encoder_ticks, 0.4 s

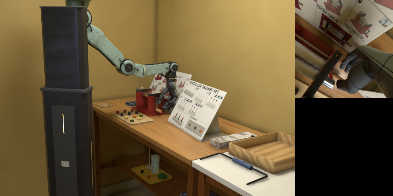R joints 48 38 54 -1 -97 -2, 466 -414 921, -46 47 -75, 51 -56 -66, 34, tips 19 29 148, 31 82 150, 8 83 150, -13 49 79. Torso joints 776. Base. Camera -1865 -843 1523, 95 22 -23, 23 -97 1
2598,2485,2666,2036,946,2029,34,19,29,148,31,82,150,8,83,150,-13,49,79,776,0,0,2048

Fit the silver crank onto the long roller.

2598,2504,2649,2036,943,2029,34,19,29,148,31,82,150,8,82,150,-13,49,79,776,0,0,2048
